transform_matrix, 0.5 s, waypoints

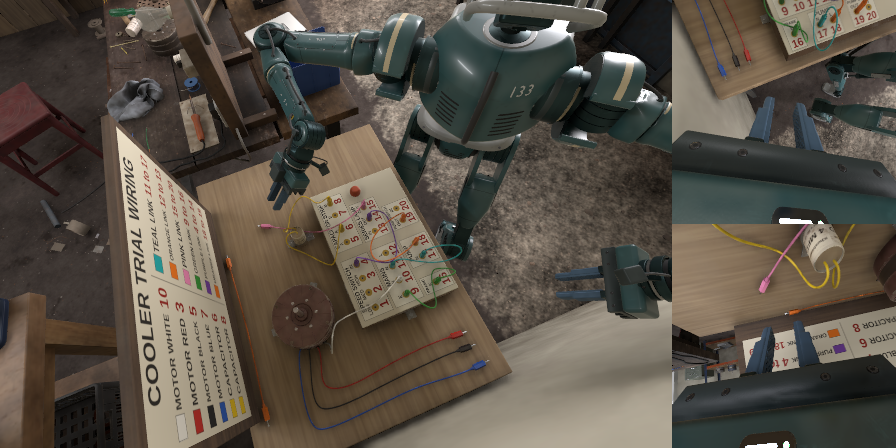R 431 -401 896, 58 -33 -74, 57 82 8, 25. L 419 263 980, 9 -51 -85, -98 -19 0, 25. Base. Camera 698 -46 1598, -35 -23 -91, -40 91 -8
right matrix: -0.576 0.572 0.584 0.431 0.472 0.816 -0.334 -0.401 -0.667 0.084 -0.740 0.896; gripper: 0.025
left matrix: 0.161 -0.982 0.094 0.419 -0.839 -0.187 -0.511 0.263 0.520 0.003 -0.854 0.980; gripper: 0.025
base: 0.000 0.000 0.000

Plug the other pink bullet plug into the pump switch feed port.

right matrix: -0.546 0.533 0.646 0.450 0.350 0.846 -0.402 -0.434 -0.761 0.006 -0.648 0.814
left matrix: 0.155 -0.983 0.098 0.419 -0.838 -0.183 -0.514 0.262 0.523 -0.002 -0.852 0.981
